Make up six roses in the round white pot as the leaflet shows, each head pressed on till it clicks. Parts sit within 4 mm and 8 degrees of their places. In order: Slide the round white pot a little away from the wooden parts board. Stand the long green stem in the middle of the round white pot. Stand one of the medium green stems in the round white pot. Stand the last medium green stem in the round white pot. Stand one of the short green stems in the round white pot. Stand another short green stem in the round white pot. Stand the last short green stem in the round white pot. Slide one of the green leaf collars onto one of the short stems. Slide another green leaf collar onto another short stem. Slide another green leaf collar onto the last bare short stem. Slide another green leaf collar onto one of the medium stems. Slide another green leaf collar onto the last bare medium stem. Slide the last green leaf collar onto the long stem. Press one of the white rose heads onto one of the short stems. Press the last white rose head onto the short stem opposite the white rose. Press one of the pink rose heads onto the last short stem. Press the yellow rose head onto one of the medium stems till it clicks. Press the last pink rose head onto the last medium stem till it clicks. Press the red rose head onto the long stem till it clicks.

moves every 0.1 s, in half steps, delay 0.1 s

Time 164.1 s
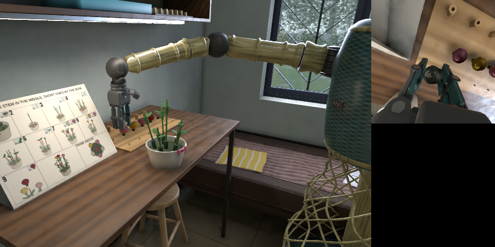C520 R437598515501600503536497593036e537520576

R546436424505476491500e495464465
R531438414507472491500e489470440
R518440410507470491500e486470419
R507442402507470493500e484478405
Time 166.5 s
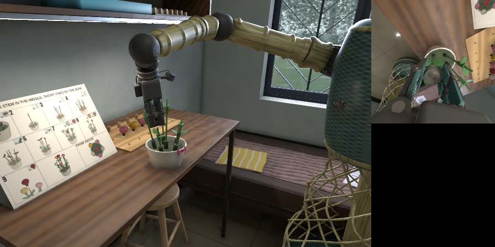C520 R478573459507597524469479593036e536501547

R502516500
hold
hold
hold
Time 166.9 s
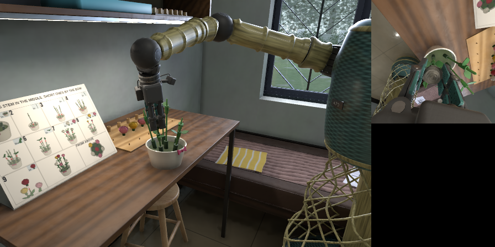C520 R478576459508597524469479593036e536502547

hold
R502506502e497512506
R501514504
R501516504
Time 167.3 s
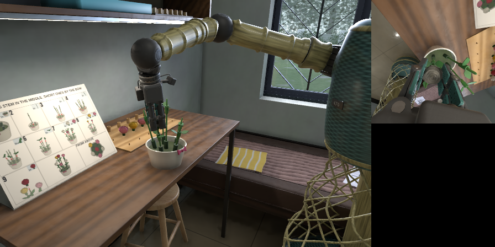C520 R478577460507597524469479593036e535504548

R502514502
R502514502
R501518504
hold
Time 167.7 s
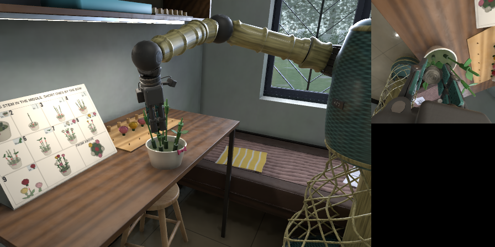C520 R479577460507597524469479593036e535504548

hold
R500508502
R498500500
R498498498
hold
